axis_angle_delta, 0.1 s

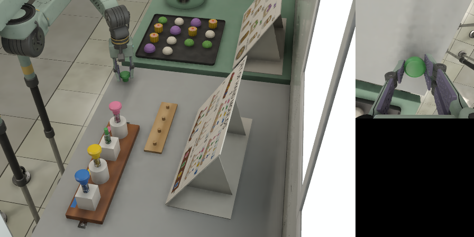R 539 105 39, 0 0 -100, -95 -30 0, 37. Base. Camera 1043 -1157 1081, -17 70 -69, 98 21 -2

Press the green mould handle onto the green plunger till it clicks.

position: -0.3 -2.0 3.3; rotation: 0.92 0.22 0.31 0.1; gripper: 2.8
